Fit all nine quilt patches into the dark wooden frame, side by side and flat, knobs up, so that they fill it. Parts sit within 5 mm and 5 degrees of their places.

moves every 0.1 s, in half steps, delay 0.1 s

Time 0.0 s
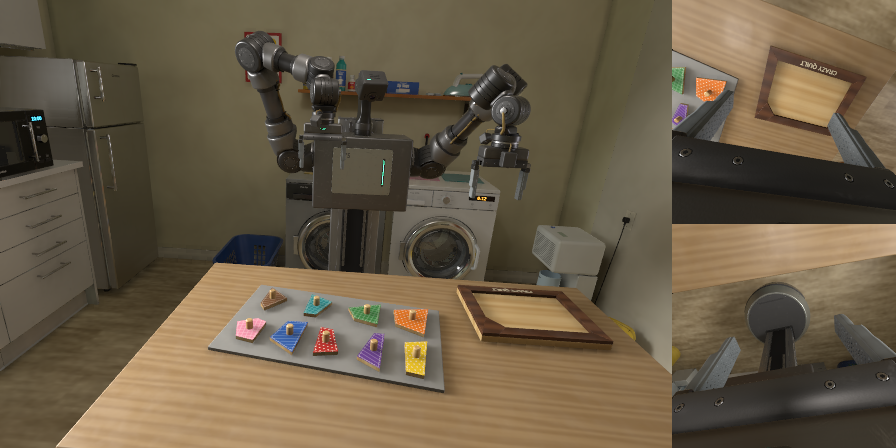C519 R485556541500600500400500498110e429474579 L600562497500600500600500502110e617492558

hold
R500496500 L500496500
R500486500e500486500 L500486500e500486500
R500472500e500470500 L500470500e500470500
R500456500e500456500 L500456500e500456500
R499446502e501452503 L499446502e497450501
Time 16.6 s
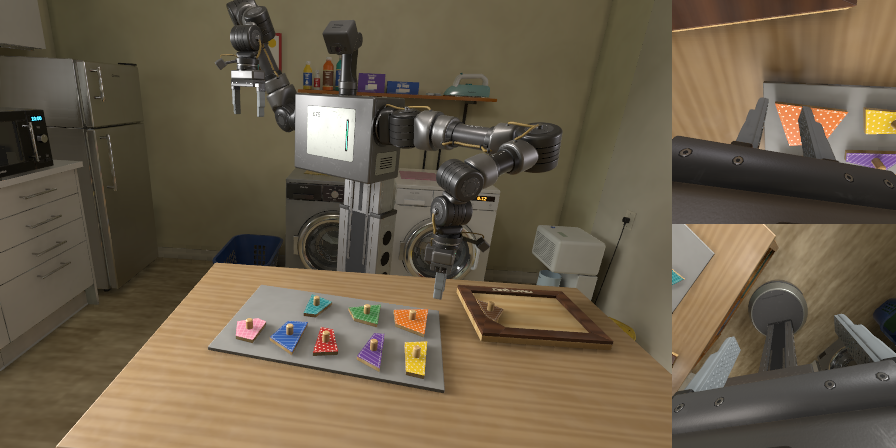C519 R425522565500600500424500565110e409440631 L557619468500600500456500410036e607529481

L355502490502544501500e370510417
L368508491500540500500e375500432
L389514491500536500500e390504450
L420518494500526500500e415506467
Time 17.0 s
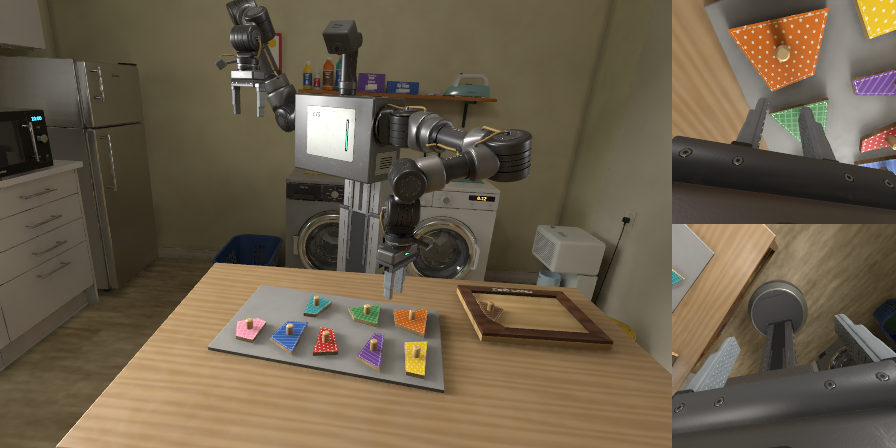C519 R425522565500600500424500565110e409440631 L529620466500600500432500427036e583530466

L448522497500518500500
L475520499
L491514499
hold
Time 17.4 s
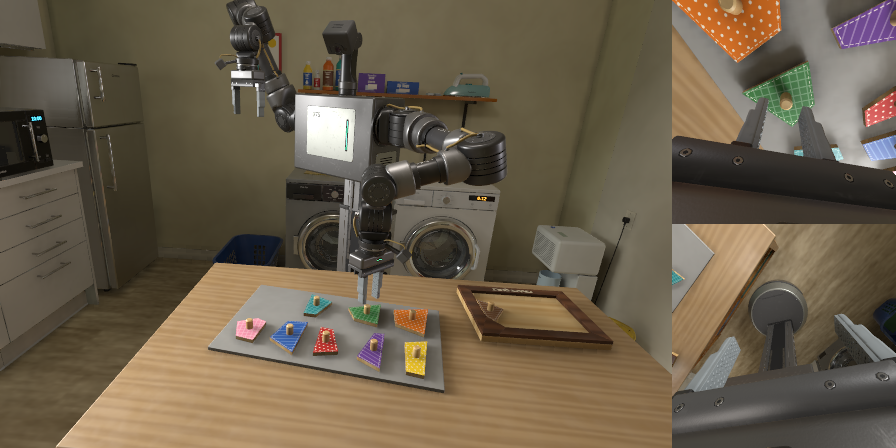C519 R425522565500600500424500565110e409440631 L519624465501600500424501435036e574532464

hold
hold
L498506499
L498514499
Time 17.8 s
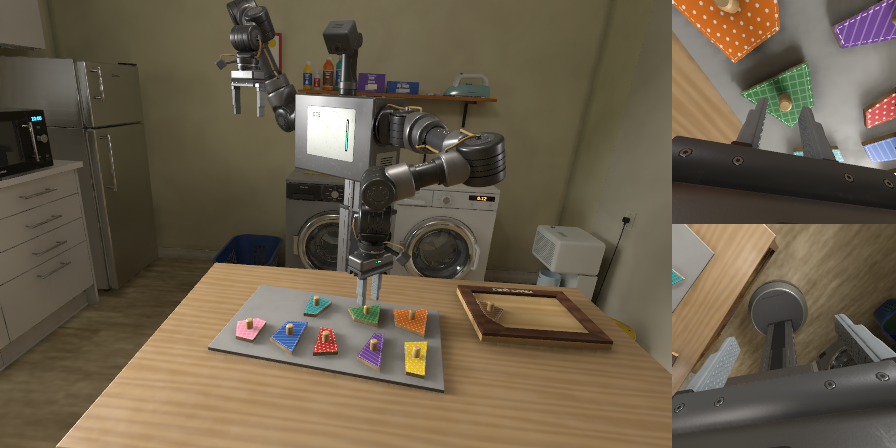C519 R425522565500600500424500565110e409440631 L519624465500600500424500435036e575533464

L500524500
L500530500
L500528500
L500520500
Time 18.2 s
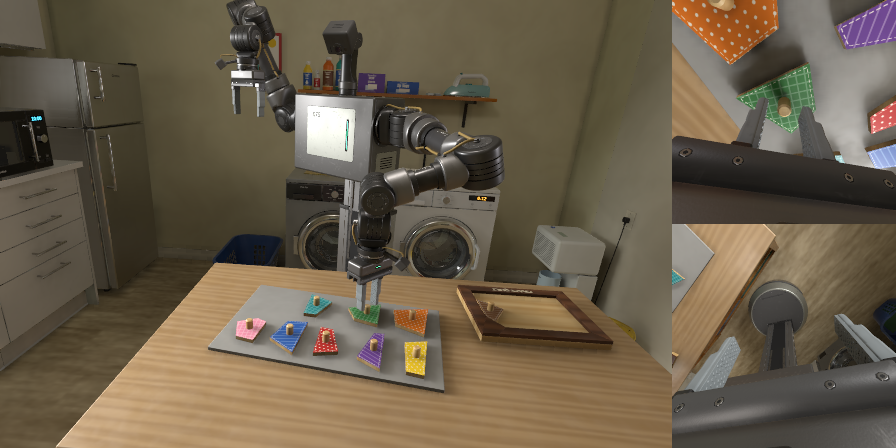C519 R425522565500600500424500565110e409440631 L519629464500600500424500435036e573535464

L502512501
L500504500
hold
L500498500500500500464
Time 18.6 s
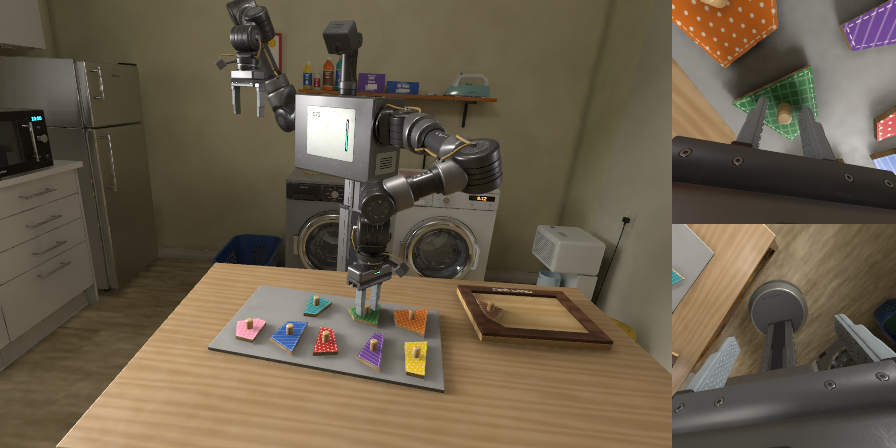C519 R425522565500600500424500565110e409440631 L519631464500600500424500435036e573536464

hold
L500500500
hold
hold
hold
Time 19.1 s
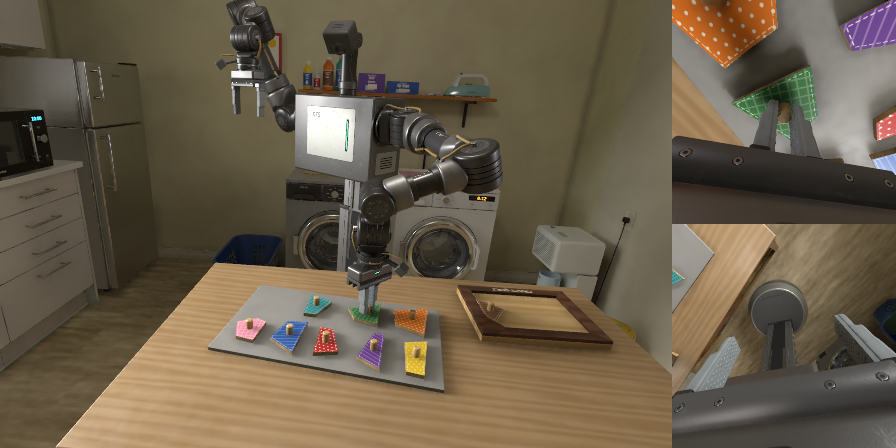C519 R425522565500600500424500565110e409440631 L519631464500600500424500435014e573536464

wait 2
L500492500
L500482500
L500468500
L503456502
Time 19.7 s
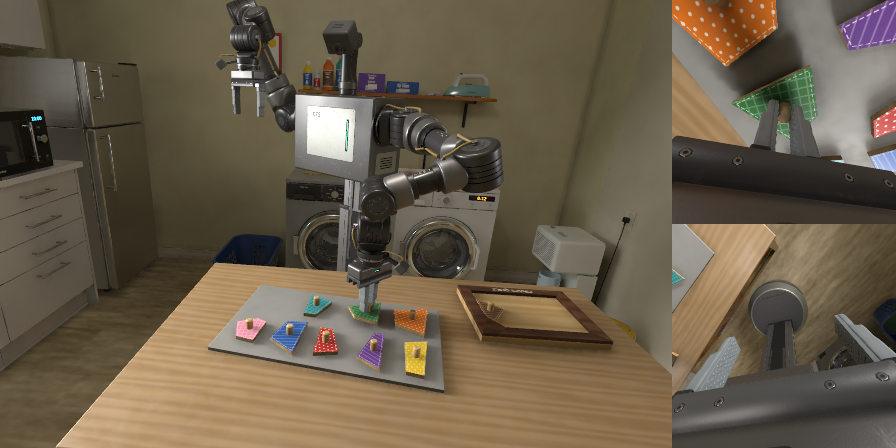C519 R425522565500600500424500565110e409440631 L519628464500600500424500435014e574535464

L516450505500502500500e521466503
L533450508500504500500e537456508
L564462517500506500500e567466521
L591474527500510500500e592484537
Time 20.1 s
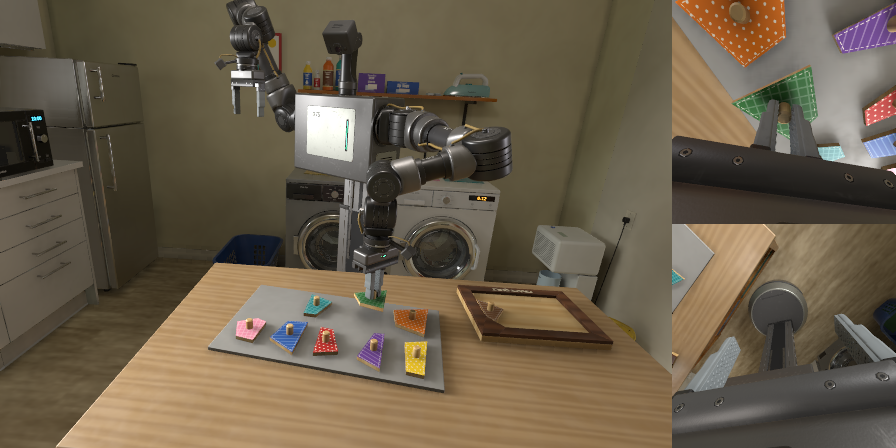C519 R425522565500600500424500565110e409440631 L525619466500600500423500437014e581528466

L619486534502512501500e620494556
L636494537502514501500
L644500540500514500500
L646500541500516500500
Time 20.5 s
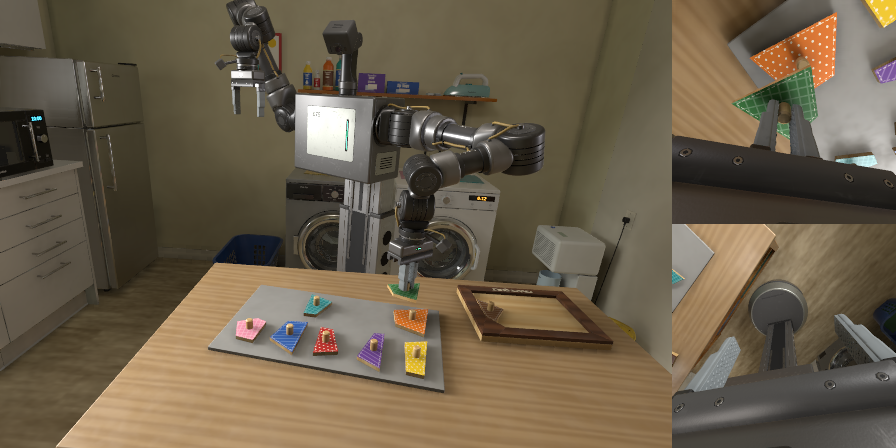C519 R425522565500600500424500565110e409440631 L551617473499600500417499444014e607527480

L646500541501516498500
L646500541501514498500
Re498500499 L644500540498514499500e595472634
L642500539498514499500e577462632
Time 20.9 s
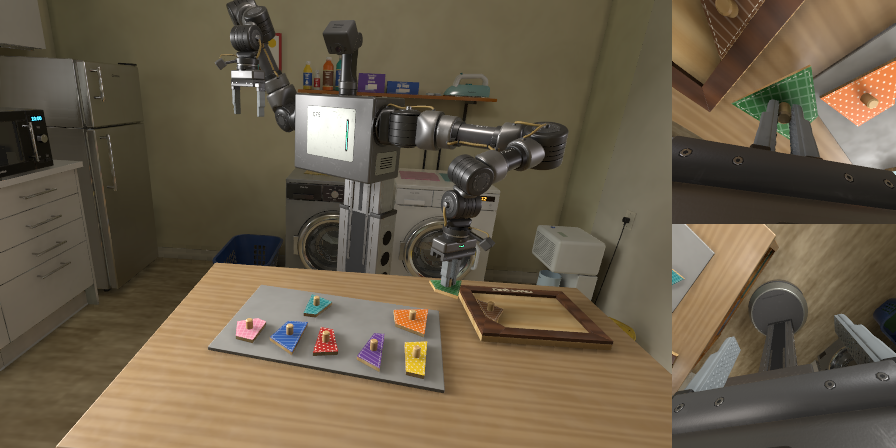C519 R425522565500600500424500565110e408440631 L579618481499600500412500453014e630526506

L631498534498514499500e560468625
L610498531500512500500e542480605
L582502523501510498500e527492575
L555504514e514496543
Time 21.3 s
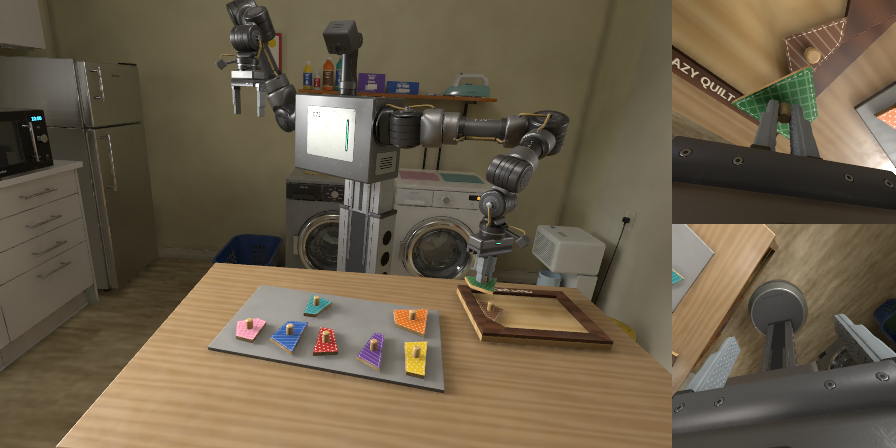C519 R425522565500600500424500565110e408440631 L602617488500600500408500460014e639521527

L525508505e506498517
L509510501
L502510501
L500508500
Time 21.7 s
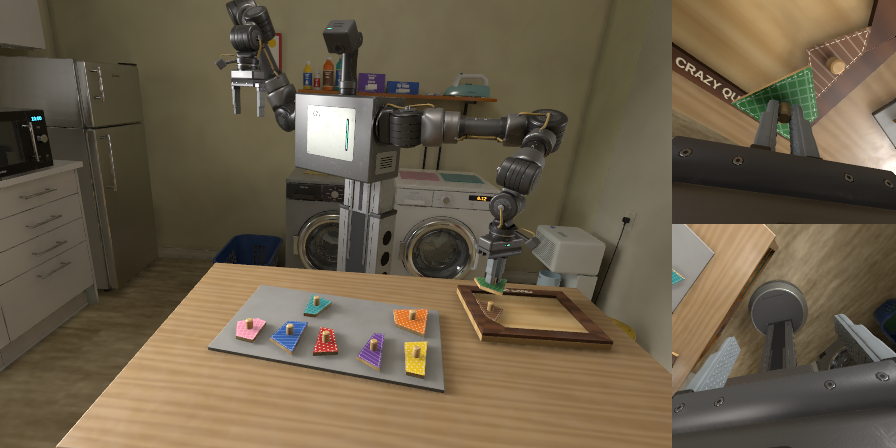C519 R425522565500600500424500565110e408440630 L605619489500600500408501461014e639521529

hold
hold
hold
L499508502500502500500
L499518502
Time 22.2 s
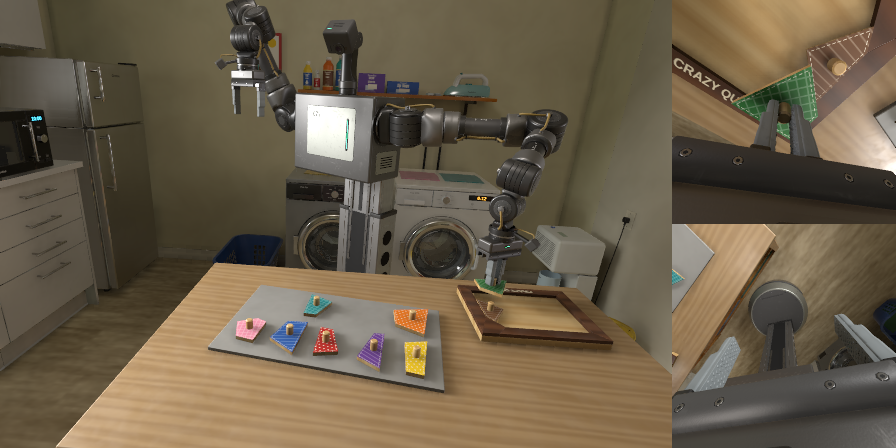C519 R425522565500600500424500565110e408440630 L606620489500600500408500461014e639521529

L500528500
L498530499
L498526499
L500522500
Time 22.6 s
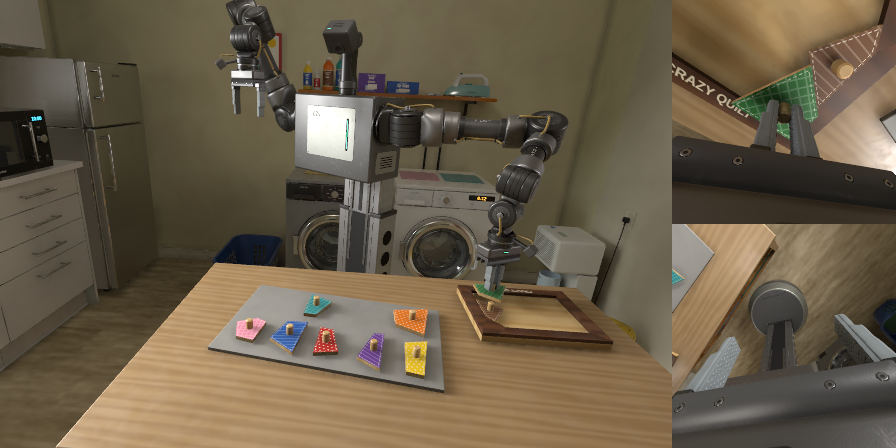C519 R425522565500600500424500565110e408440630 L605625489500600500408500462014e639523526

L497516501
L495512501
L495508501
L497506501
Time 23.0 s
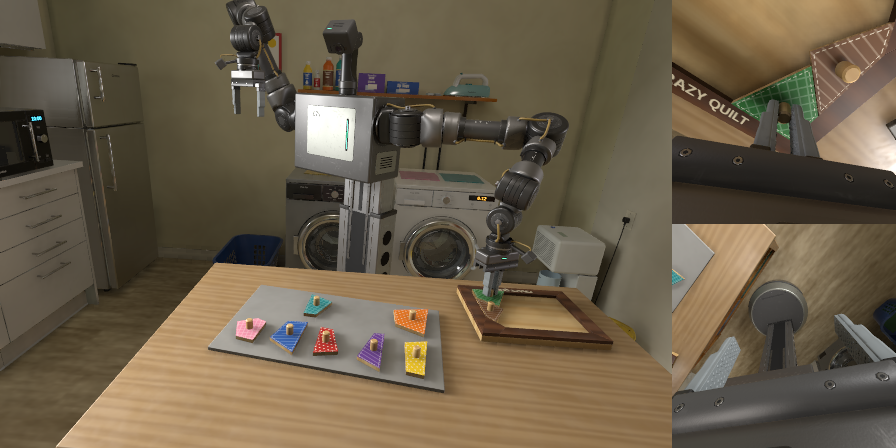C519 R425522565500600500424500565110e408440630 L605629489500600500408500462014e638524525

L500504500
hold
hold
hold
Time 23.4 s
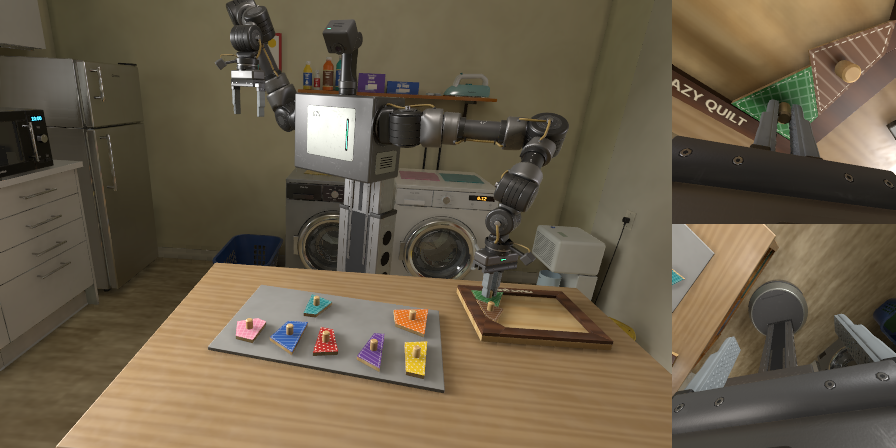C519 R425522565500600500424500565110e408440630 L605629489500600500408500462014e638524525

L500502500500500500513
hold
hold
hold
hold
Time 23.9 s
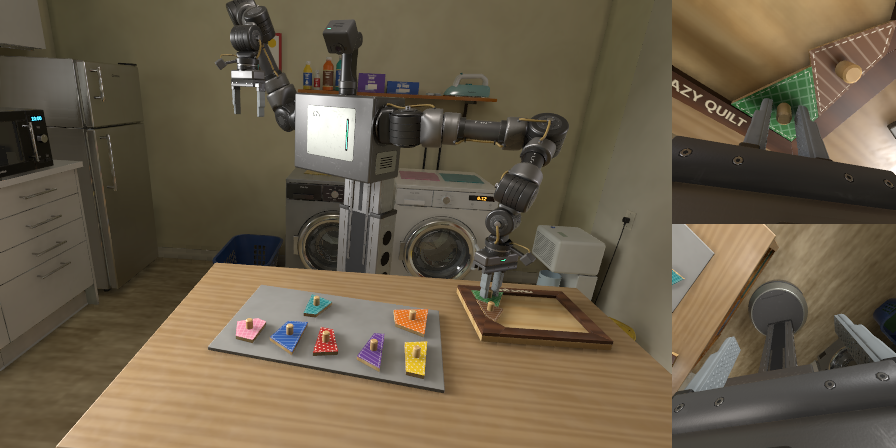C519 R425522565500600500424500565110e408440630 L605629489500600500408500462027e638524525

hold
L500488500e502502508
L500478500
L496462500
L488454497500504500509
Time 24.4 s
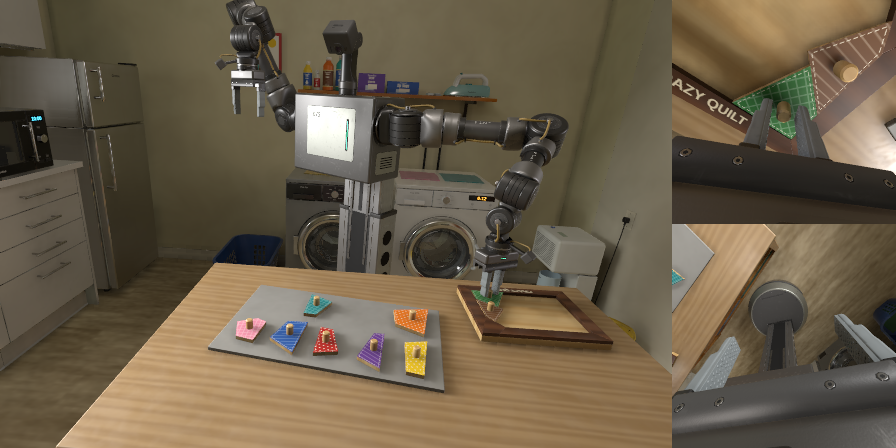C519 R425522565500600500424500565110e408440631 L605627489500600500408500462027e639523527

L466456491500510500500
L442470484500516500500
L410484474500526500500e473512425
L390494466500532500500e456520399
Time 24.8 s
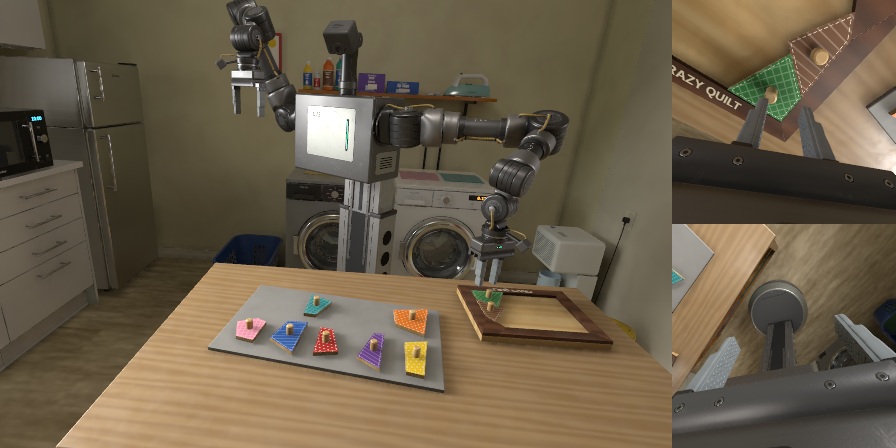C519 R425522565500600500424500565110e408440631 L597619486500600500405500469036e636522519

L372498461500538500500e435524375
L365500461500540500500
L360500461502540501500
L364500463502540501500
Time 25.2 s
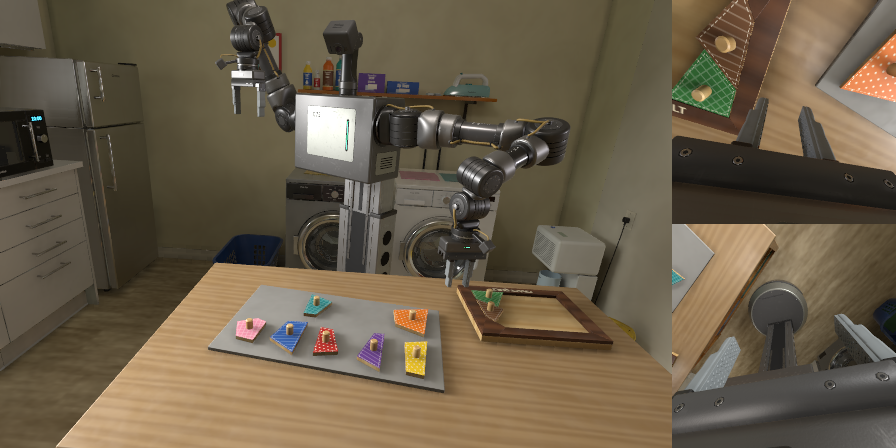C519 R425522565500600500424500565110e408440631 L572619479500600500400500495036e621526494

L362500462500540500500
L362500462500540500500
L362500462500540500500e370510410
L362500462500540500500e367500423
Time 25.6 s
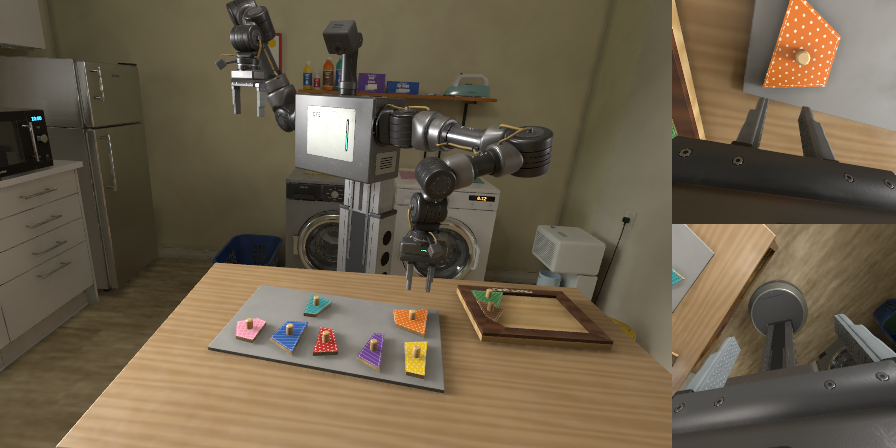C519 R425522565500600500424500565110e408440631 L545619471500600500402500521036e598530474

L362498462499540502500e362486434
L365498461499540502500e359476443
L365498461499540502500e359478455
L363498460500540500500
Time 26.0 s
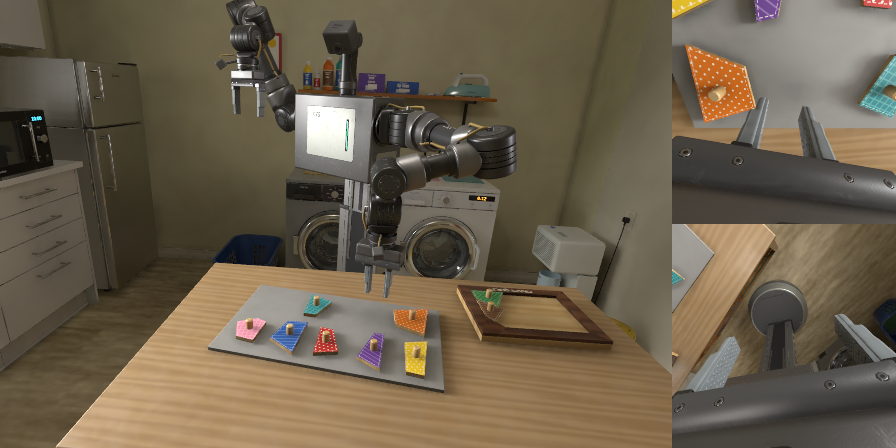C519 R425522565500600500424500565110e409440631 L518619463500600500412500548036e570526462

L365500461500540500500
L365500461499540502500
L363500460499540502500
L362498462499540502500
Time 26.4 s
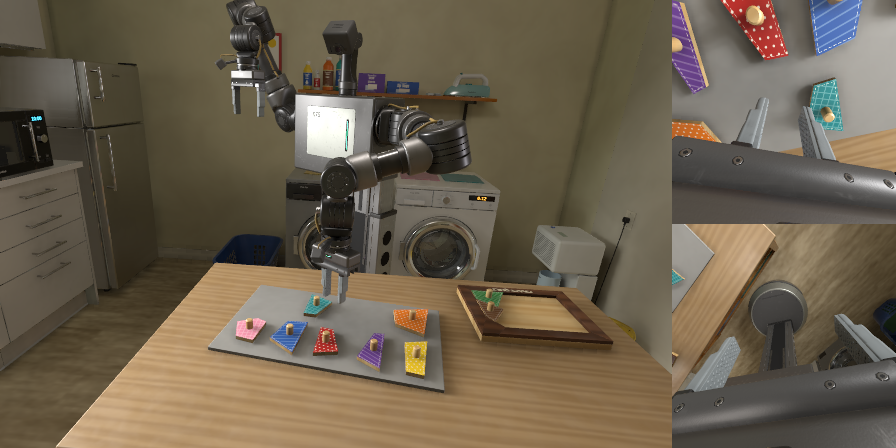C519 R425522565500600500424500565110e408440631 L491619455500600501428500570036e543526460

L364500463497540501500
L368502463497538501500
L379510465500534500500
L396516468500530500500
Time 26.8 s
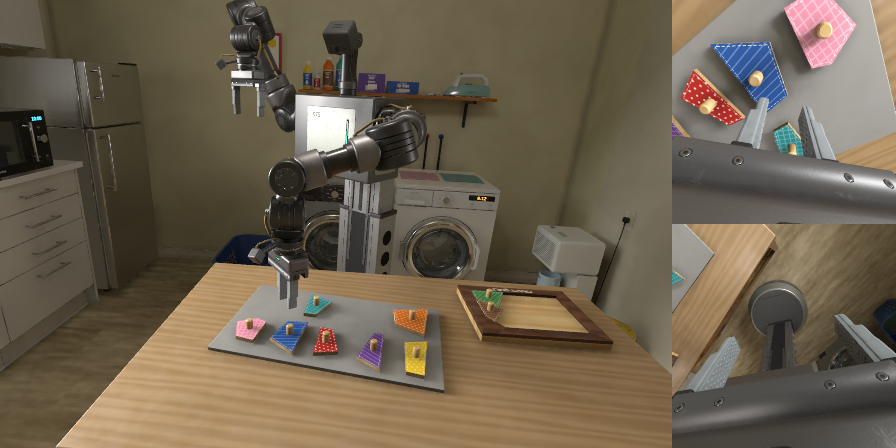C519 R425522565500600500424500565110e408440631 L464619447500600500449500586036e514527466

L423522477499522502500
L451522485497516501500
L480518490
L493514496
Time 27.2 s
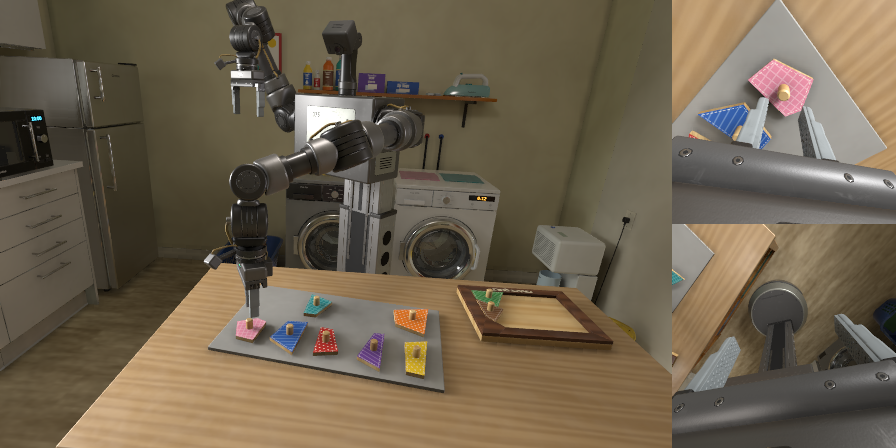C519 R425522565500600500424500565110e408440631 L450623443500600500462500593036e498531474

hold
L500504500
hold
hold
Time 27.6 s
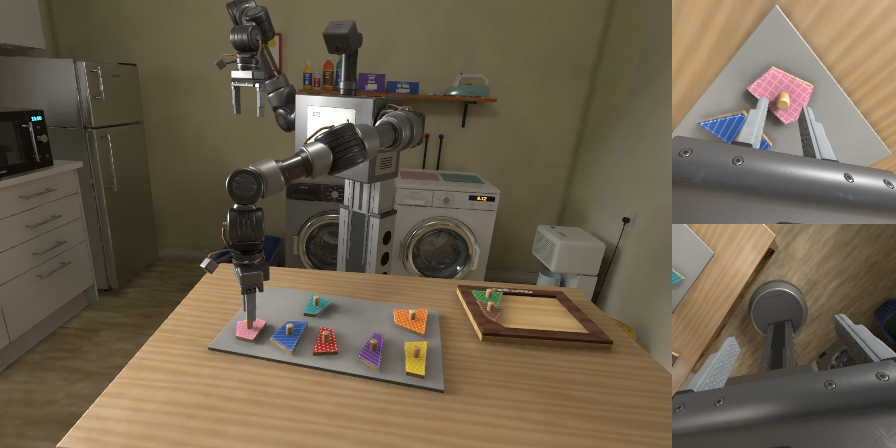C519 R425522565500600500424500565110e408440631 L450624443500600500462500593036e498532474

hold
L501506498
L501514498
L501524498
L498530499
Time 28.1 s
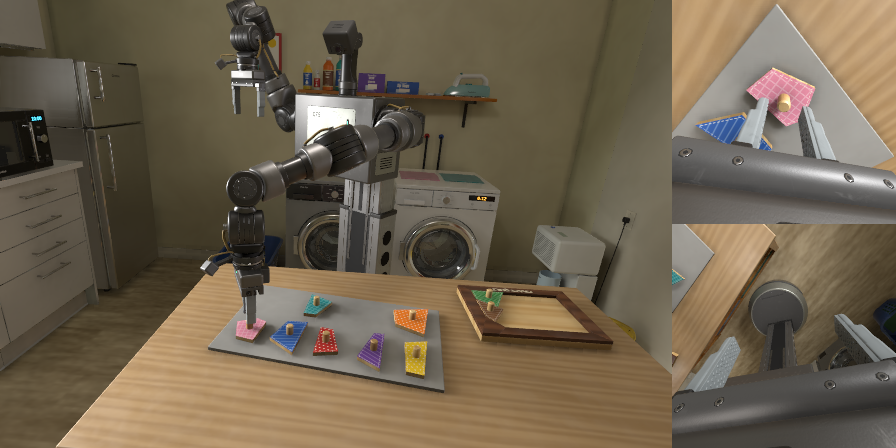C519 R425522565500600500424500565110e408440631 L450627443500600500462500593036e497534475

L500528500
L501520498
L501510498
hold
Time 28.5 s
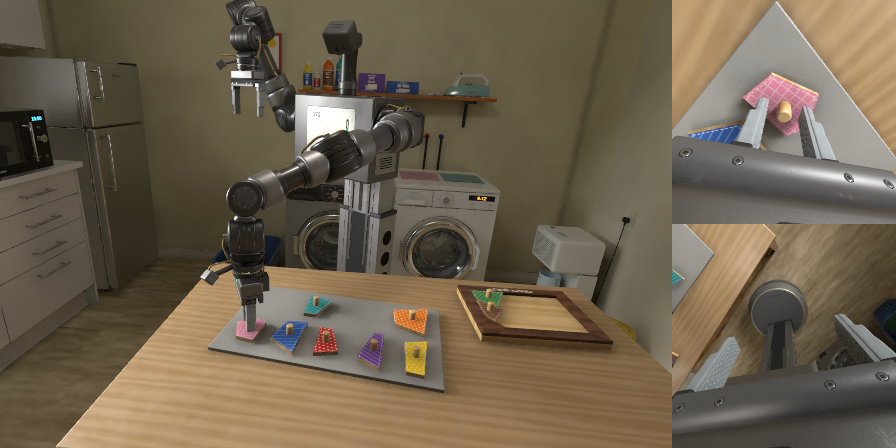C519 R425522565500600500424500565110e408440631 L450631442500600500462500593036e496537476

hold
L499500502500500500464
hold
hold
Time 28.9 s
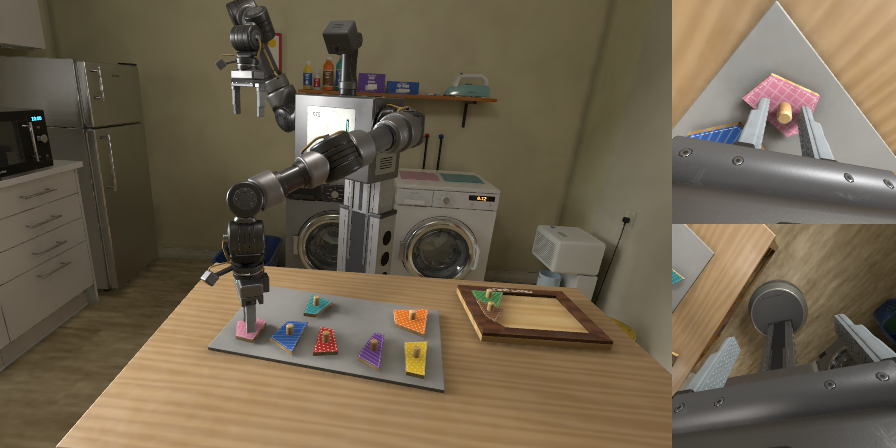C519 R425522565500600500424500565110e408440631 L450631443500600500462500593019e495538476

hold
hold
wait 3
L500492500
L500482500
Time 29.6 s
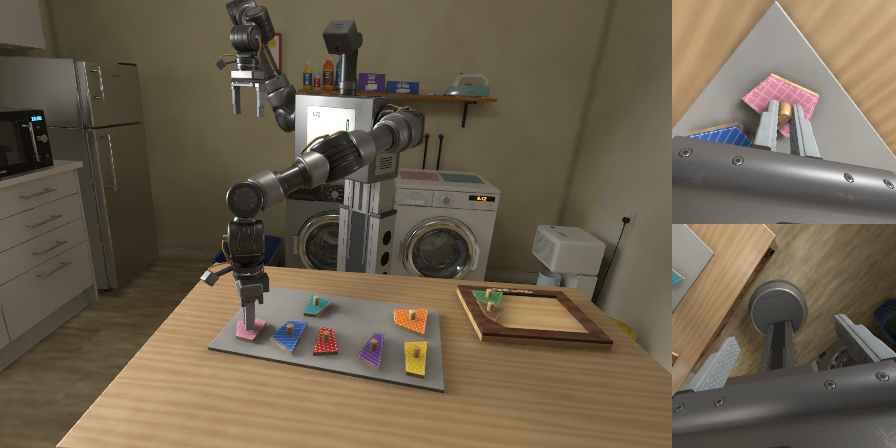C519 R425522565500600500424500565110e408440631 L450631443500600500462500593014e495537476

L503466499
L504456500
L516450500500492500500
L535452504502484501500
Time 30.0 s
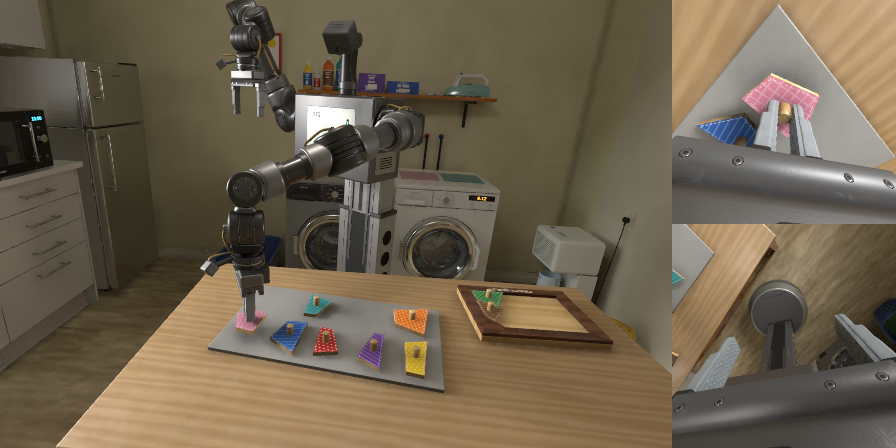C519 R425522565500600500424500565110e408440631 L451623443500600500461500592014e499531473

L566460507500468500500
L594472510500454500500e615466445
L621486512502442501500e636476448
Re502498501 L639496513502434501500e647482457
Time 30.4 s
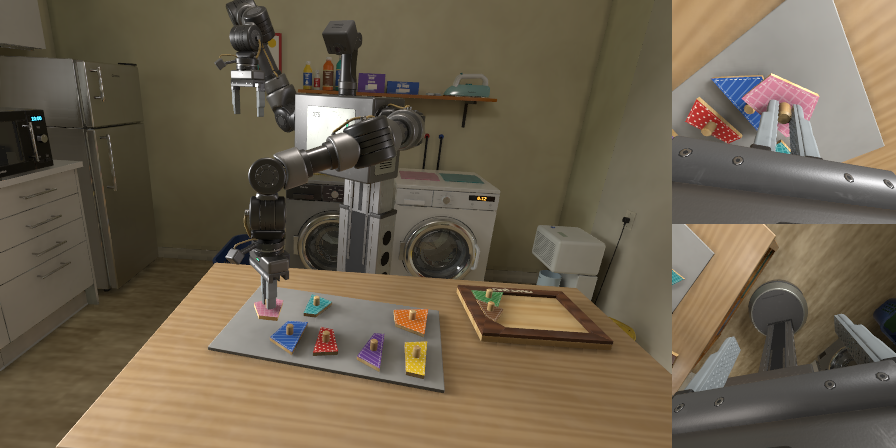C519 R425522565500600500424500565110e408439630 L467617444500600499437500577014e521525464

L647500516503428499500e650486468
L646504520501428498500
L647496518501426498500
L647500518501428498500
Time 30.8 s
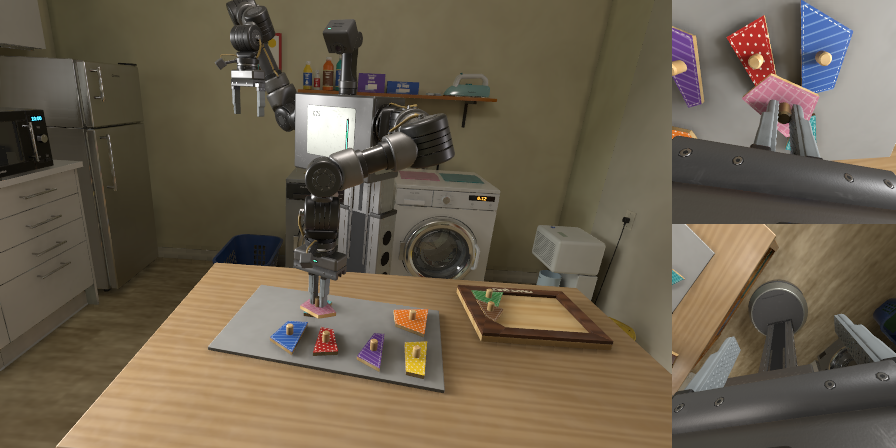C519 R425522565500600500424500565110e408439630 L496617448500600500408500538014e551524460

L647500516502428501500
L647500516500428500500
L646500517500428500500
L646500517501428498500
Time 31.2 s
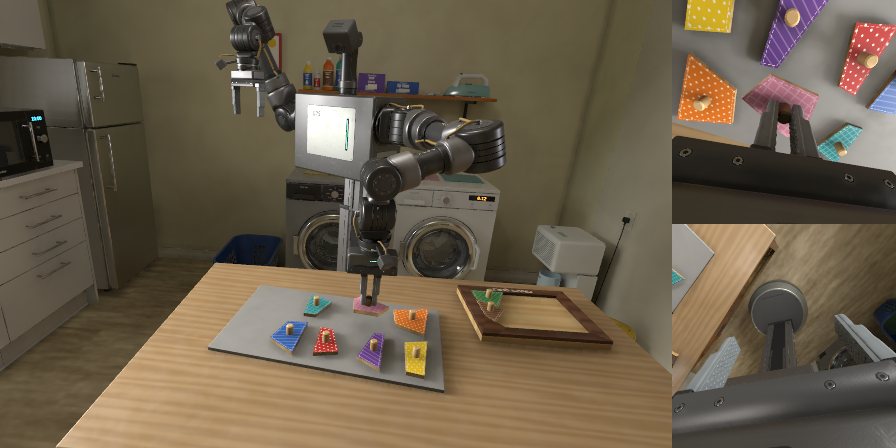C519 R425522565500600500424500565110e408439630 L525617451500600499401499490014e580526465

L646500517503428499500
L647500516501426498500
L647500516500428500500
L647500518500428500500
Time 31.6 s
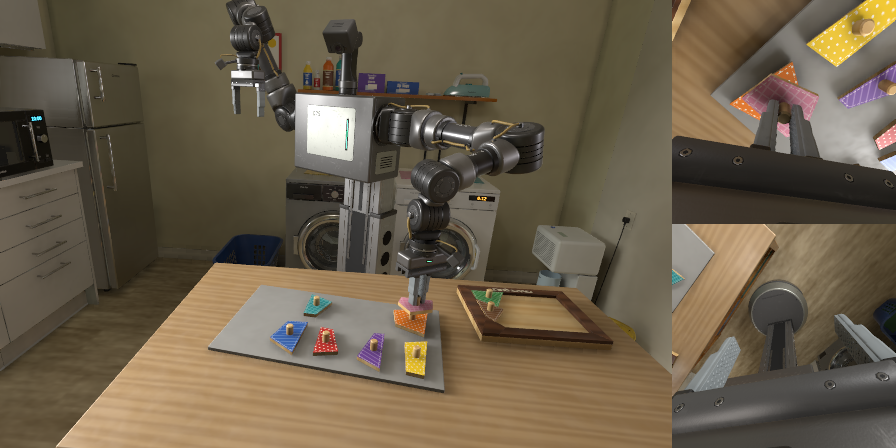C519 R425522565500600500424500565110e408439630 L554617454500600500418500443014e605527479

L647500518500428500500
L646500517501428498500e588508595
L645500515501428498500e579506594
Re500502500 L642500515500430500500e566494588
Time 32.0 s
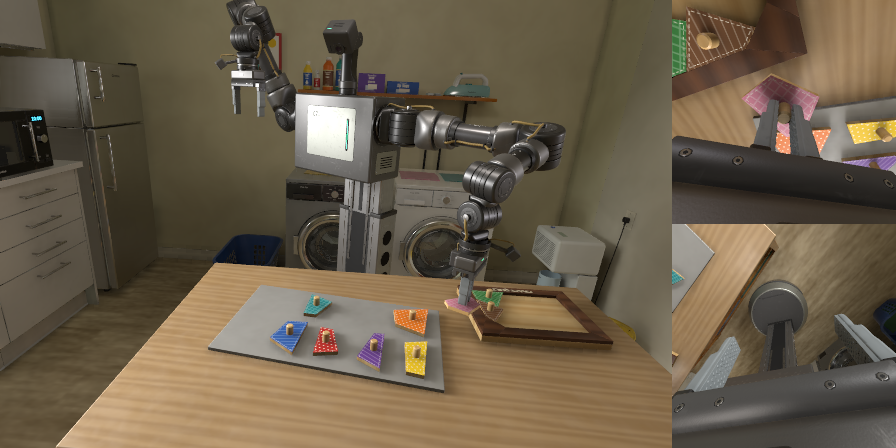C519 R425522565500600500424500565110e409440631 L583618458499600500455500411014e624528497

L630498513498436499500e553480576
L613500514499444497500e533474557
L581500509501460498500e525482536
L552504506500474500500e510490522
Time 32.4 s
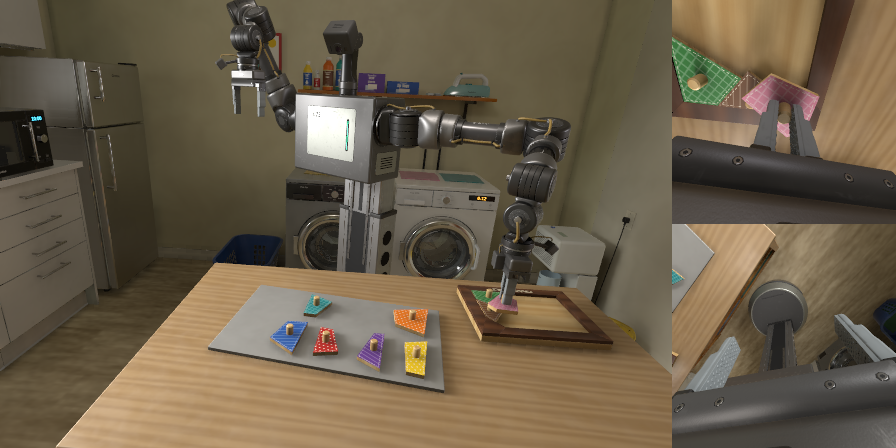C519 R425522565500600500424500565110e408440631 L606617461500600500492500400014e632524510

L525508501500488500500
L512510500
L500510500
L499508502
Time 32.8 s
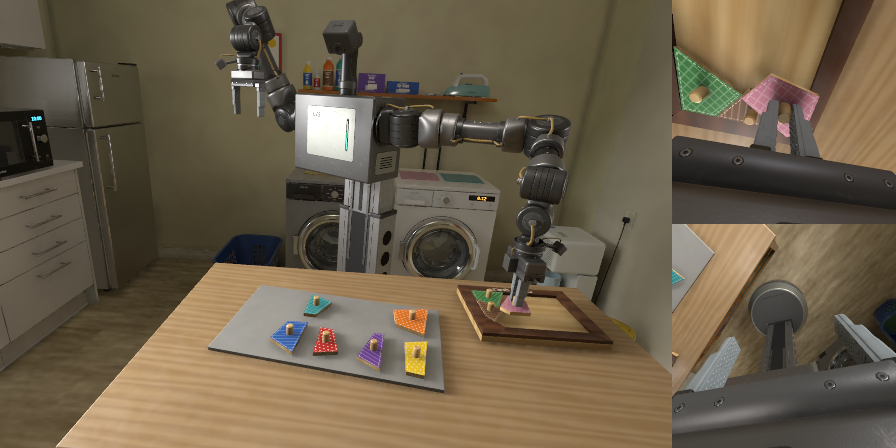C519 R425522565500600500424500565110e408440631 L610619461500600500498500400014e632523511

hold
hold
L500500500500498500500
hold
hold
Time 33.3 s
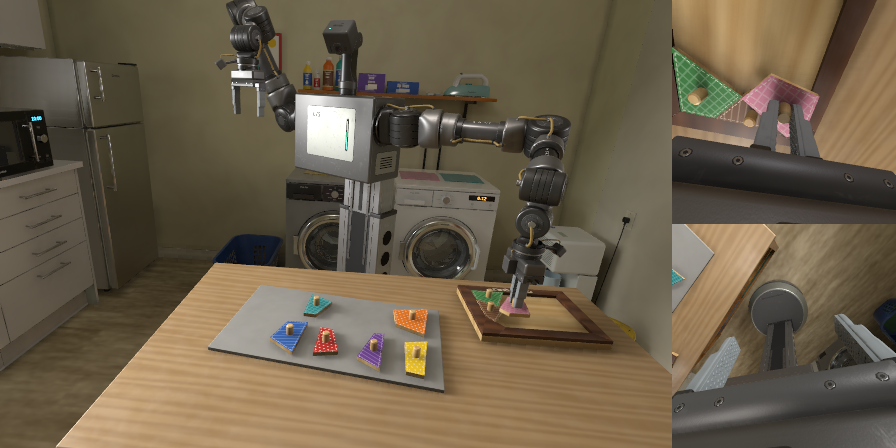C519 R425522565500600500424500565110e408440631 L609620461500600500498500400014e632523510

L498508499
L498516499
L499524502
L499528502
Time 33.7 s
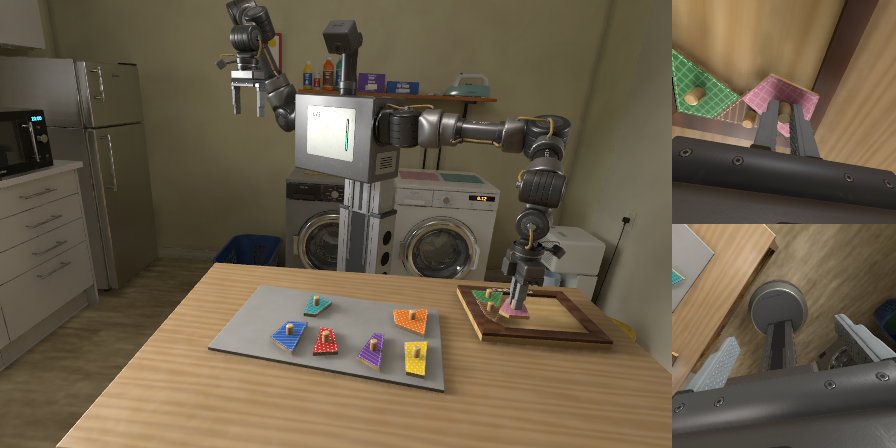C519 R425522565500600500424500565110e408440631 L609622461500600500498500400014e631524509

L500528500
L500522500
L498516499
L495512497
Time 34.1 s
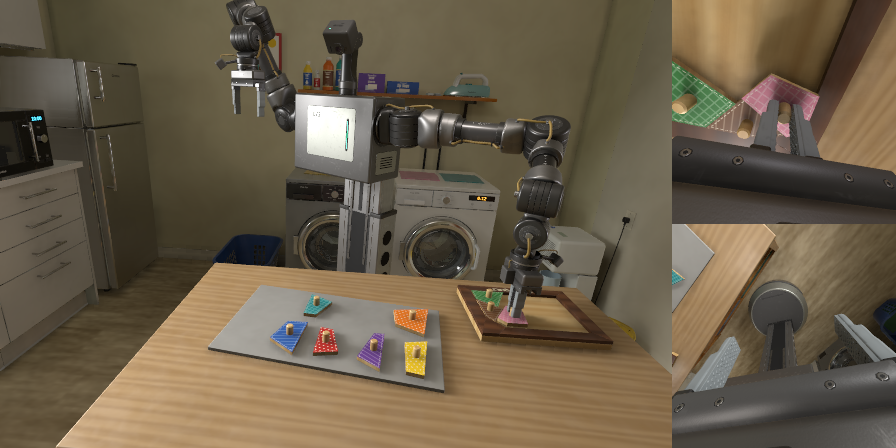C519 R425522565500600500424500565110e408440631 L609627461500600500498500400014e630524507

L497508498
L498506499
L500504500
hold
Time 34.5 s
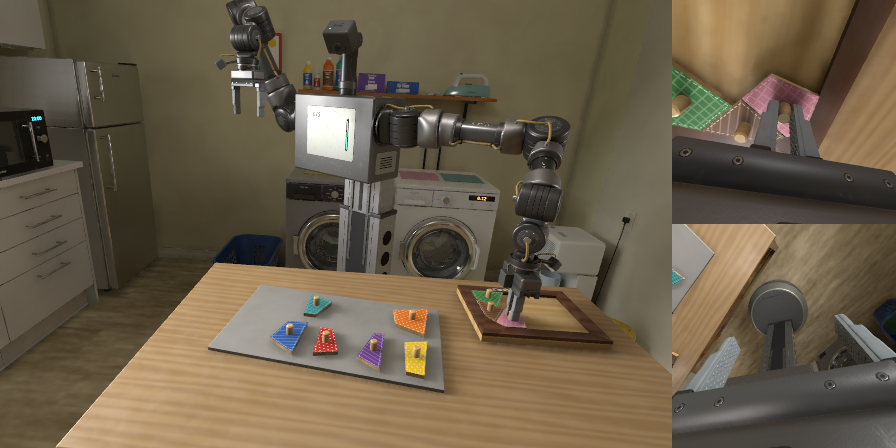C519 R425522565500600500424500565110e408440631 L609629461500600500498500400014e630525506

hold
L500500500500498500500
hold
hold
hold
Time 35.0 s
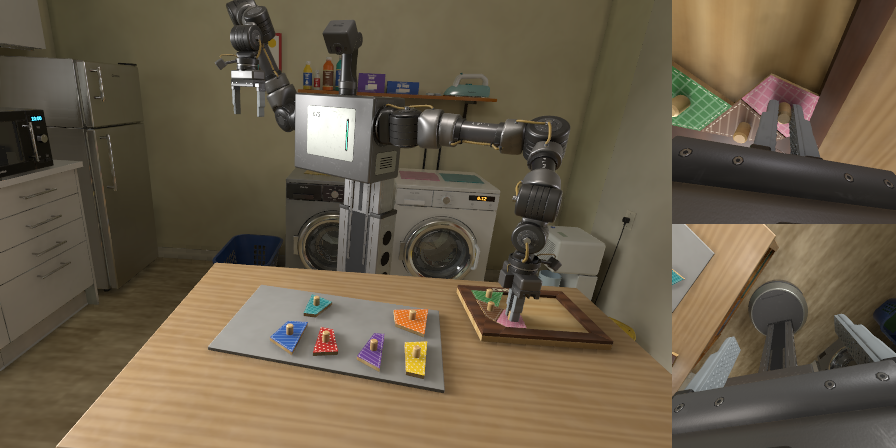C519 R425522565500600500424500565110e408440631 L609629461500600500499500400014e630525506

L500500500500500500513
hold
hold
hold
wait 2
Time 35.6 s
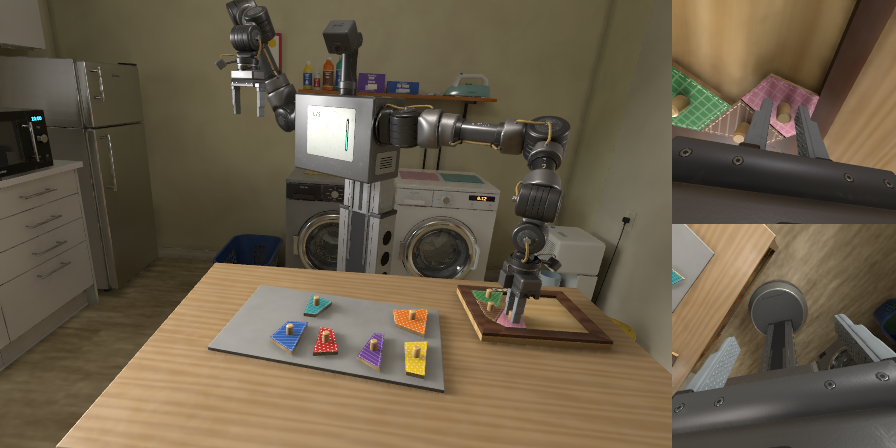C519 R425522565500600500424500565110e408440631 L609629461500600500499500400027e630525506

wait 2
L500490500
L498478499
L494464499
L488456497500500500509
L467458489
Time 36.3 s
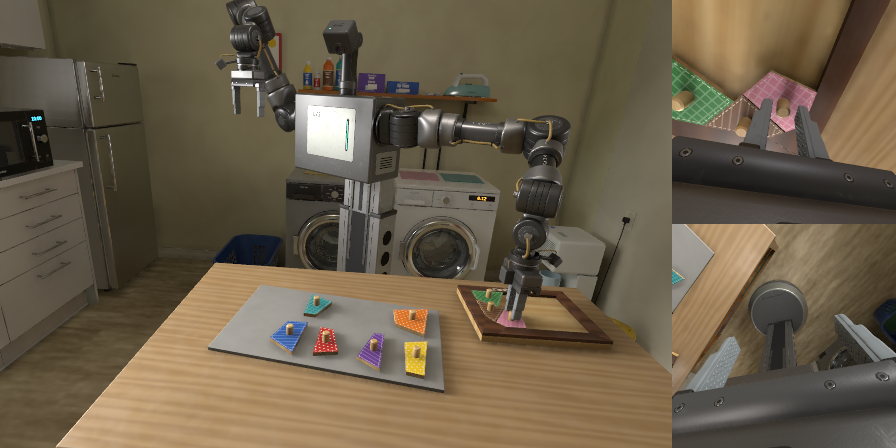C519 R425522565500600500424500565110e408440631 L608624460500600500499500400027e631524508

L442468479
L410482467
L387494458
L369500454
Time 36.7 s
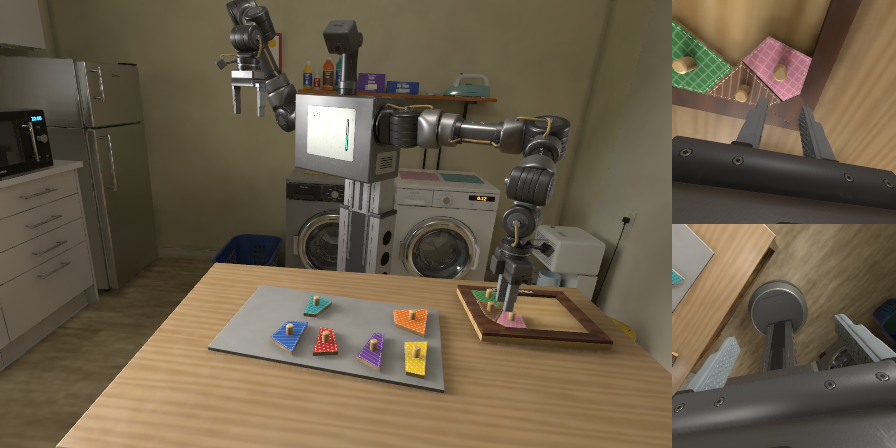C519 R425522565500600500424500565110e408440631 L595619456500600500499500400036e625525499

L364500451
L363500453
L363500453
L363500453e395510418
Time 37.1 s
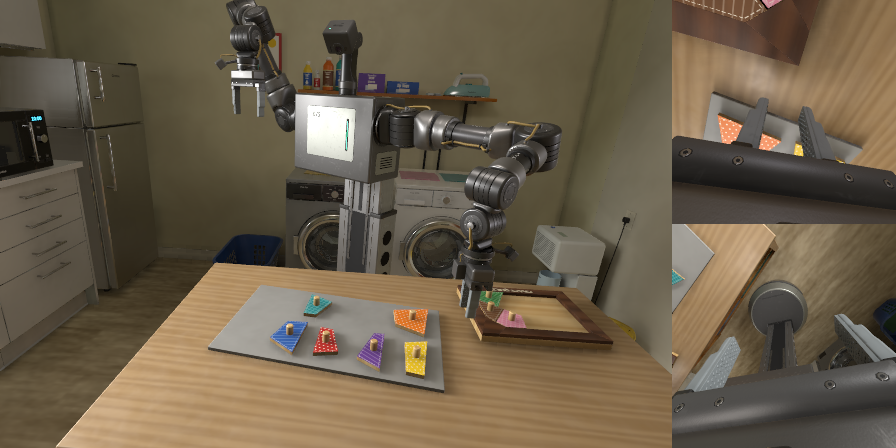C519 R425522565500600500424500565110e408440631 L565619445500600500499500400036e608529481

L364500451e386506422
L362500450
L366502452
L377508457
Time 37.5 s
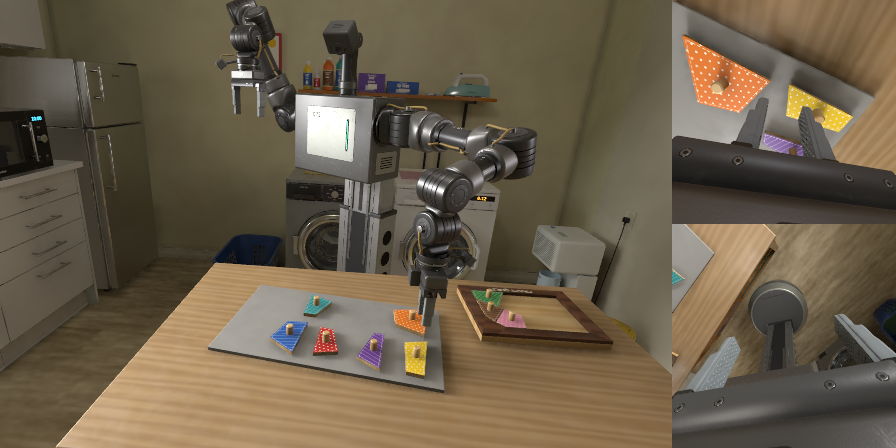C519 R425522565500600500424500565110e409440631 L542619436500600500499500400036e585530467

L394516462e391500465
L425520474e417496478
L450520482
L476518493
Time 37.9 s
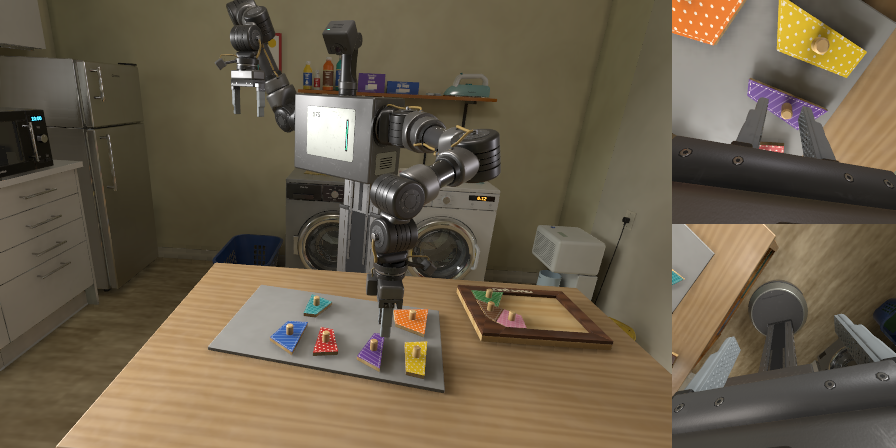C519 R425522565500600500424500565110e408440630 L522622429500600500499500400036e567530462

L492514498
hold
hold
hold
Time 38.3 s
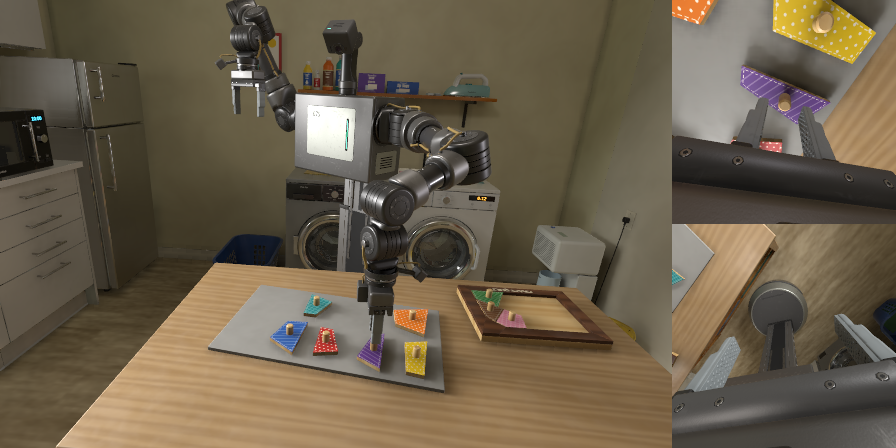C519 R425522565500600500424500565110e408440630 L521624428500600500499500400036e565532462

L500506500
L500514500
L500526500
L499530497
